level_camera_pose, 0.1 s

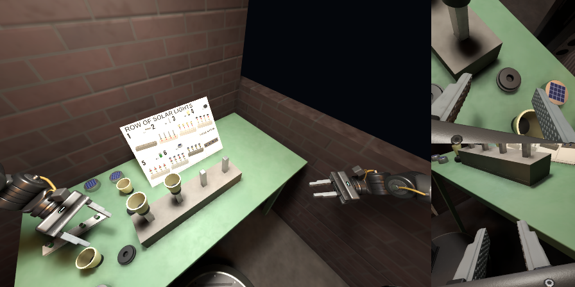R 391 564 302, -95 32 5, 2 -8 100, 35. L -362 517 150, 66 72 -21, -25 -4 -97, 74. Base. Camera 662, 0 71 70, 100 0 0
R598641325405532505502492600035 L410629287566572479475496403074 B500500500

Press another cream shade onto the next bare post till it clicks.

L401631283565574482477497403074
